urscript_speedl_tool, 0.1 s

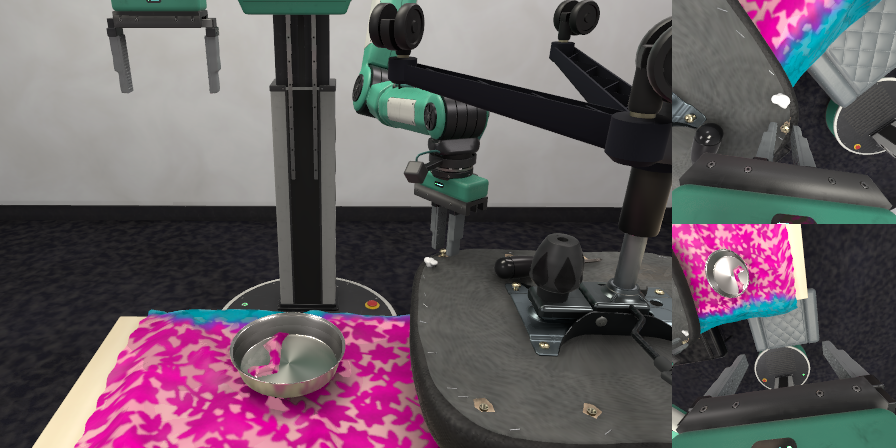R -228 118 741, 0 100 0, -100 0 1, 110. L 176 373 761, 1 100 0, -57 1 82, 22. Camera 465, 0 41 91, 100 0 0

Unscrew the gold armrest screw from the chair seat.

speedl(in_tool([-0.001, 0.001, 0.000, 0.00, 0.00, 0.00]), a=5) # right
rq_move(0) # right
speedl(in_tool([0.006, 0.000, 0.002, 0.00, -0.03, 2.07]), a=5) # left
rq_move(205) # left
